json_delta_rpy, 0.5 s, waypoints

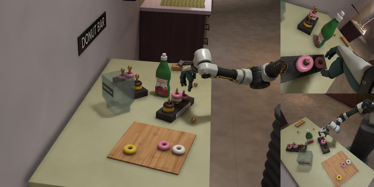R 395 -540 117, 1 -2 -100, 17 -99 2, 46, tips 15 16 125, 24 77 125, 6 77 125, -9 40 66, -21 39 59. Base. Camera 930 1124 935, -16 -88 -45, -99 17 1

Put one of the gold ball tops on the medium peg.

{"arm": {"position": {"x": -14.3, "y": 112.0, "z": -11.2}, "rotation": {"roll": 0.0, "pitch": -0.1, "yaw": 18.8}, "grip": 0.34, "thumb": {"thumb_x": 0.0, "thumb_y": 8.7, "thumb_z": -0.6}, "index": {"index_x": -0.5, "index_y": -5.9, "index_z": -0.5}, "middle": {"middle_x": 0.0, "middle_y": -5.6, "middle_z": -0.5}, "ring": {"ring_x": -1.0, "ring_y": 0.0, "ring_z": -0.5}, "little": {"little_x": 0.1, "little_y": 0.0, "little_z": 0.1}}, "base": {"forward": 0.0, "left": -0.1, "turn_left": 0.0}}
